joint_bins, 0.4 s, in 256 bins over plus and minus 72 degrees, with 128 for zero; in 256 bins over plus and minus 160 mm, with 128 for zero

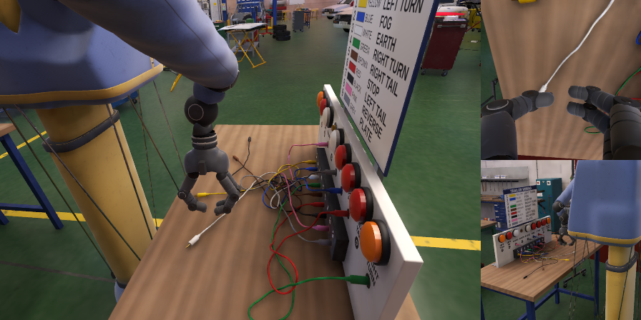R joints 88 47 -126 135 -76 -29 173, 443 -325 79, 2 -21 -98, 100 8 0, 21, tips 0 -23 159, 15 21 160, -15 21 160. Torso joints 895. Base. Camera 624 -799 538, -16 83 -53, 99 16 -6

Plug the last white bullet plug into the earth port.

114 137 145 128 117 125 129 36 128 128 128 128 128 128 128 128 128 127 128 128 128
